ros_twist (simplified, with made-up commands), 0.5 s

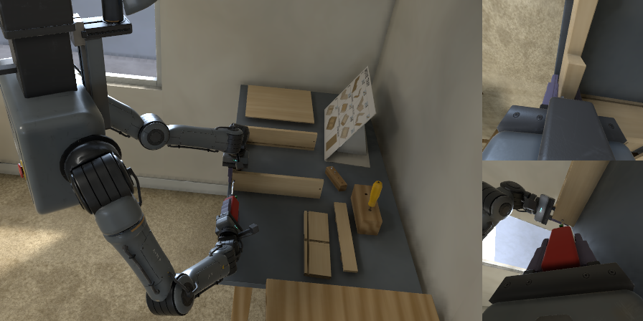R 518 16 56, 53 85 -6, 46 -34 -82, 46. L 628 191 22, 0 0 -100, 84 -54 0, 19. Base. Camera -121 -1002 1192, 43 67 -61, 87 -49 8

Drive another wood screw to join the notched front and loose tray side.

right_twist: {linear: {x: 0.003, y: 0.006, z: 0.000}, angular: {x: 0.00, y: 0.00, z: 0.00}}
right_gripper: {position: 0.036}
left_twist: {linear: {x: 0.000, y: 0.000, z: 0.000}, angular: {x: 0.00, y: 0.00, z: 0.00}}
left_gripper: {position: 0.000}
cmd_vel: {linear: {x: 0.000, y: 0.000}, angular: {z: 0.000}}
